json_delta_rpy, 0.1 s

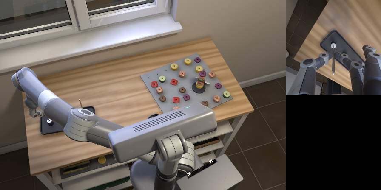R 656 403 981, 0 0 -100, 42 -91 0, 3, tips 0 -14 176, 30 98 176, 0 12 179, -30 98 176. Base. Camera -228 314 2266, 48 -26 -84, -48 -88 0

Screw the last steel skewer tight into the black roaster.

{"arm": {"position": {"x": -0.2, "y": -0.3, "z": 0.1}, "rotation": {"roll": 0.0, "pitch": 0.0, "yaw": 5.6}, "grip": 0.06, "thumb": {"thumb_x": 0.0, "thumb_y": -1.5, "thumb_z": -0.5}, "middle": {"middle_x": 0.0, "middle_y": 1.5, "middle_z": -0.3}}}
